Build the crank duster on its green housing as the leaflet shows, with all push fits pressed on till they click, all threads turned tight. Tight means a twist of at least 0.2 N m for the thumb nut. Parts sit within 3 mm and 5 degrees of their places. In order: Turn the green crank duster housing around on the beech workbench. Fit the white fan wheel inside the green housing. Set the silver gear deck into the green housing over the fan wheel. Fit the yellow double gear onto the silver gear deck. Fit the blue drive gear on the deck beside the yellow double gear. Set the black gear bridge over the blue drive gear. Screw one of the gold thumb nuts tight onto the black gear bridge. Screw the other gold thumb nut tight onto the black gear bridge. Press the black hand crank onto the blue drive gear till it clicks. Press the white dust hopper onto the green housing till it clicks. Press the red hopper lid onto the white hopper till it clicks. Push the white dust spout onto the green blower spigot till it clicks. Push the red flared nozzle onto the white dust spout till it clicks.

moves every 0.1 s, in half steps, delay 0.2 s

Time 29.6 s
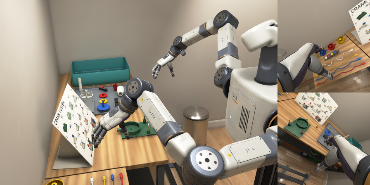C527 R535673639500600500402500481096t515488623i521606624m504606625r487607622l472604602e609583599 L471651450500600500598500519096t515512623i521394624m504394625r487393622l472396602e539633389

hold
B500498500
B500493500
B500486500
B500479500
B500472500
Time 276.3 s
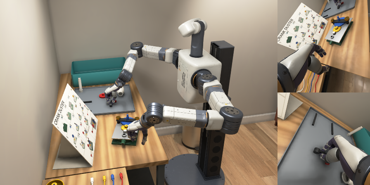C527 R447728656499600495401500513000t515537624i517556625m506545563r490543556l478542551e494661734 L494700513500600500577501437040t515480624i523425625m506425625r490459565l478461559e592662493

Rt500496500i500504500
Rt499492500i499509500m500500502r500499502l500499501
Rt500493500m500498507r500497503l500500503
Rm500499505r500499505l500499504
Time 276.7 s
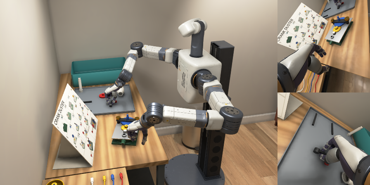C527 R447728656499600494401500513005t515533624i516560625m506545563r490543556l478542551e494661734 L494700513500600500577501437040t515480624i523425625m506425625r490459565l478461559e592662493

Rm500499507r500499503l501497504
R500492500m500501504r500500502l501498505
R501476501501498499500t500500501r500500502
R503466503506492500500t500494501i500505500m500500502r500500502e503472503
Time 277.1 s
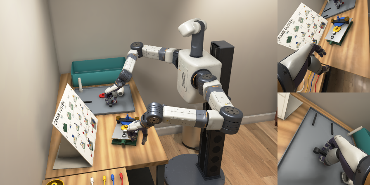C527 R447728656499600494401500513011t515528624i516566626m506544571r490541561l478539556e494661734 L494700513500600500577501437040t515480624i523425625m506425625r490459565l478461559e592662493

R507466501510484501500m500499503r500500502l500500502e503474503
R510470501513476501500t500495500m500500502r500500502e506478508
R511478502516472501500m500500501r500500502
R513484504517468502500r500500502
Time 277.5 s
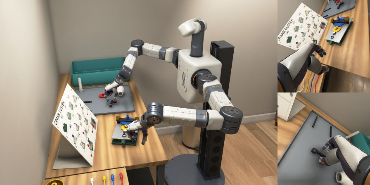C527 R449721656499600501400499502019t515523625i516570626m507544574r490541563l478539559e495656735 L494700513499600500577501437040t515480624i523425625m506425625r490459565l478461559e592662493

R514488502519468504500
R514488502519468504500r500499501
R514488502517468505500
R514490502516468507500
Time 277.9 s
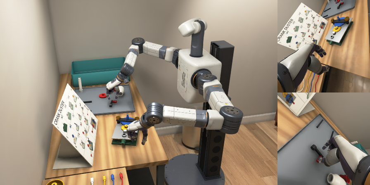C527 R451718657495599514402498478020t515522624i516571626m507544574r490541565l478539560e496653736 L494700513500600500577501437040t515480624i523425625m506425625r490459565l478461559e592662493

R514492502516468507500e507486507
R514494502514468508500e509486508
R516494504513468509500
R516494504515468511500
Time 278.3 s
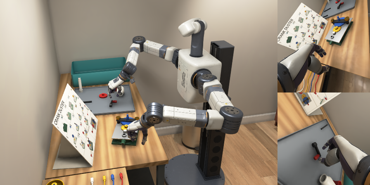C527 R454716658486596523410497455020t515522624i516571626m507544574r490540566l478539560e498651738 L494700513499600500577501437040t515480624i523425625m506425625r490459565l478461559e592662493

R516496504515468511500
R516498504512468511500
R516498507512468511500
R516498507512468514500
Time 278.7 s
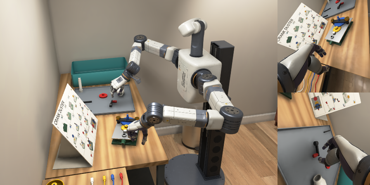C527 R457715659472592527424496435020t515522624i516571626m507544574r490540566l478539560e501650742 L494700513500600500577501437040t515480624i523425625m506425625r490459565l478461559e592662493

R516498504510468515500
R517500505509468514500e522500523
R516502507509468514500
R516502507508468515500
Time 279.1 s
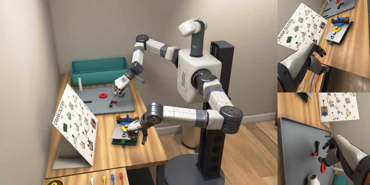C527 R460714660456586526442495418020t515522624i516571626m507544574r490540566l478539560e505651747 L494700513499600500577501437040t515480624i523425625m506425625r490459565l478461559e592662493

R516504507508468515500
R514506508508468515500
R514508508505468515500
R510512507503470514500
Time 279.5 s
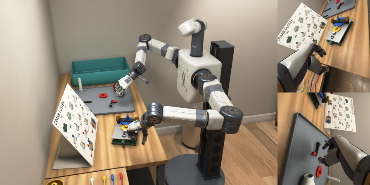C527 R463714661441578519464495407020t515522624i516571626m507544574r490540566l478539560e512653753 L494700513499600500577501437040t515480624i523425625m506425625r490459565l478461559e592662493

R507520507503472514500
R500524506502480513500
R496524504500488506500
R493518502500494503500
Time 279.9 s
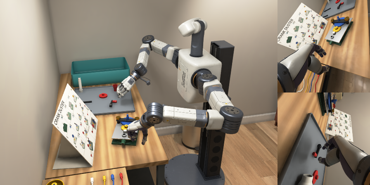C527 R464718662430571508483495401020t515522624i516571626m507544574r490540566l478539560e518657759 L495700513499600500577501437040t515480624i523425625m506425625r490459565l478461559e592662493

R494512500
R497506500
hold
hold
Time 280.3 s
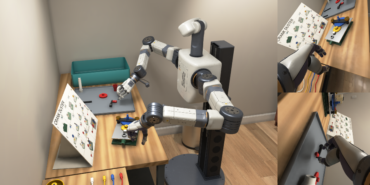C527 R463721662429570506486495401020t515522624i516571626m507544574r490540566l478539560e518659759 L494700513500600500577501437040t515480624i523425625m506425625r490459565l478461559e592662493

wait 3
R490510502499498499500
R482520502500496497500
R473528502500496497500
R472528501t500505500i500494500
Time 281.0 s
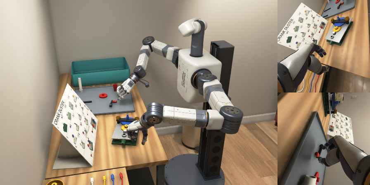C527 R461722663430571505487495401020t515522624i516571626m507544574r490540566l478539560e517659758 L495700513499600500577501437040t515480624i523425625m506425625r490459565l478461559e592662493

R473526500e484504488
R477522501t500502500i500498500e485500489
R487512502t500505499i500494499l501500499e493502493
R496504502t500502500i500499500l501500500
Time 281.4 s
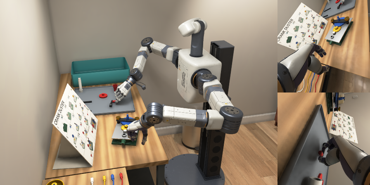C527 R456728663430572505488495401013t515526625i516566626m507544574r490540566l478539560e514660756 L494700513500600500577500437040t515480624i523425625m506425625r490459565l478461559e592662493

Ri499499500
Rt500504500i500495500
Rt500504500
Rt500505500i500494500
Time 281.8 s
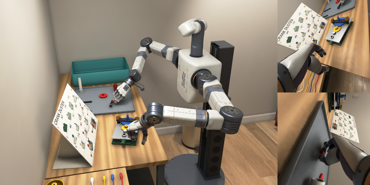C527 R455729663430571504488495401010t515529624i515564626m507544574r490540566l479539560e514660756 L494700513499600500577501437040t515480624i523425625m506425625r490459565l478461559e592662493

Rt500501500i500498500
Rt501506498i501493497m500500499r500500499l500500499
Rt502511496i502488495m500500497r500500497l500500497
Rt502515495i503486494
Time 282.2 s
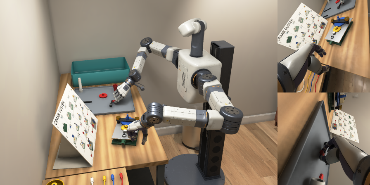C527 R455729663430571504488495401006t515531625i515560626m507544574r490540566l479539560e514660756 L495700513499600500577501437040t515480624i523425625m506425625r490459565l478461559e592662493

Ri502487496m500500497r500500497l501500497
Rm500500497r500500497l501501497
Rt501509498i501492498m500500497
Rt501505499i501495499m500500497r500500497l500500498
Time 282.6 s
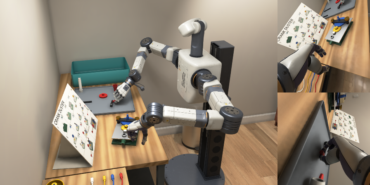C527 R455729663430572505488495401005t515532624i516559625m507544570r491540562l479539556e514660756 L494700513499600500577501437040t515480624i523425625m506425625r490459565l478461559e592662493

R500498500m500500497r500501498l500500498
R500486500500500497500m500500497l500501498
R497472500500500492500r499501499
R496468499497502483500e500466497
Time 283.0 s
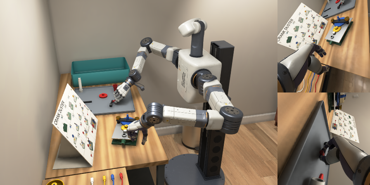C527 R455728663431572505488495401006t515531624i516560626m507544566r491540559l479540553e514659756 L494700513500600500577500437040t515480624i523425625m506425625r490459565l478461559e592662493

R494472500496504475500r499502499e498464496
R493476502496504469500e494460489
R492480500496504466500e491456486
R492484500496506463500e487458479
